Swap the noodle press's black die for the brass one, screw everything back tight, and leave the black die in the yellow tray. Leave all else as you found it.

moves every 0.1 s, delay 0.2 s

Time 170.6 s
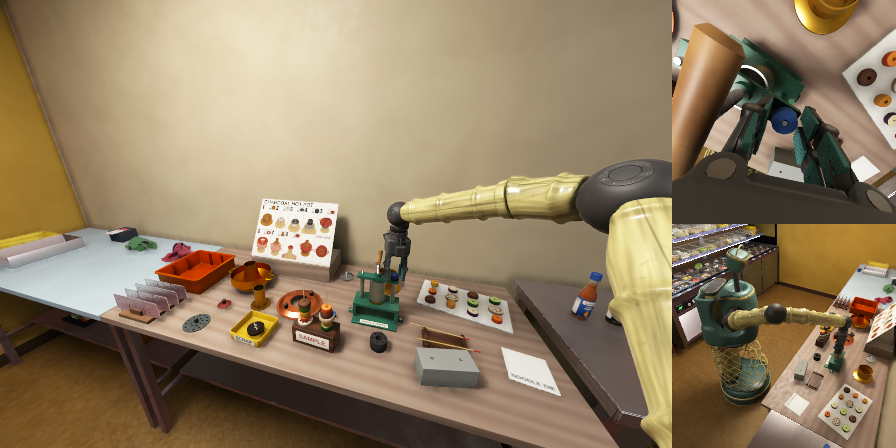C519 R553612432500600500599500511039e611518332

R500500500500448500500
R499500500500448500500e510515503
R499500499500448500500
R500500499499448499500e509515502
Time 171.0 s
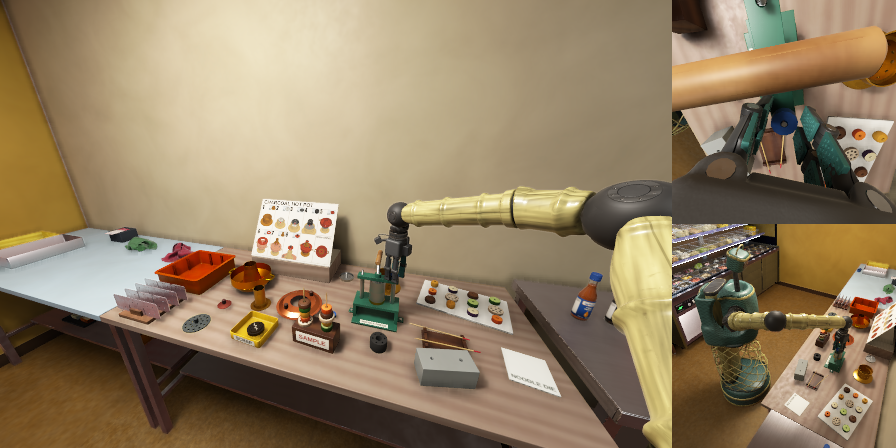C519 R553612432500600500560500580039e617526334

R499499500499449499500
R499500500499449500500e508514502
R499499500500448500500
R500500499500448500500e507512501
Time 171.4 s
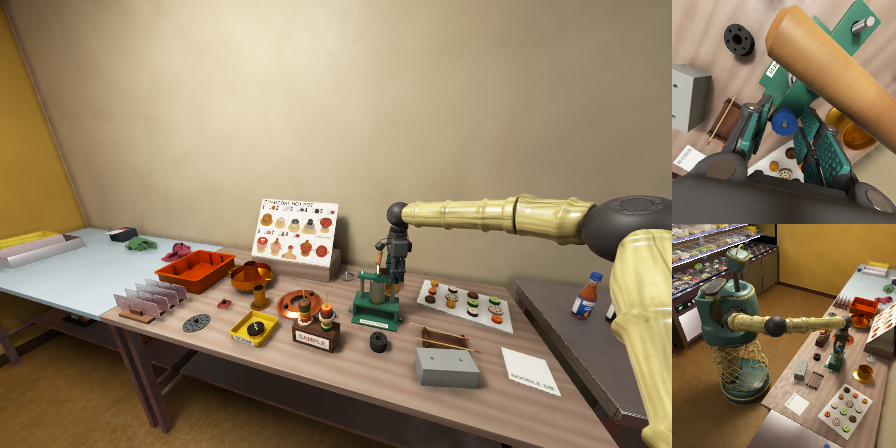C519 R553612432500600500484501599039e620532335

R500500500500448500500
R500500500499448500500e506512502
R499500500499449500500
R499500500500449500500e505512502
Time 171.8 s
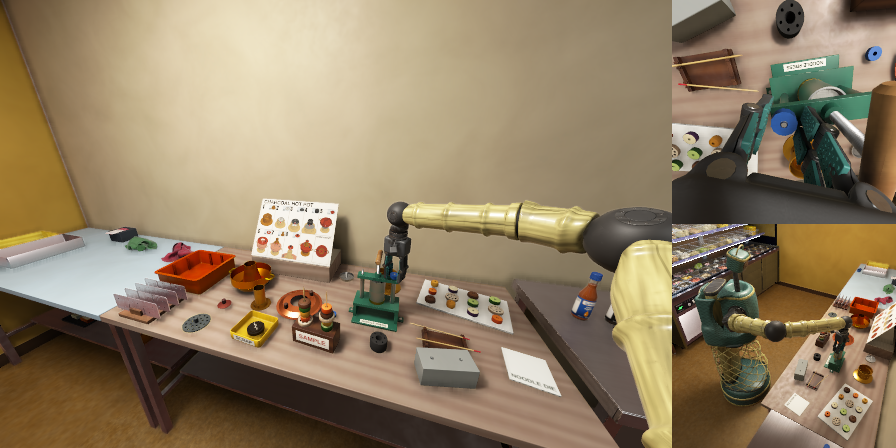C519 R553612432500600500418500558039e623537335

R499500499500448500500
R500499499499448500500e504510501
R500499500500460500480
R499500500500481500500
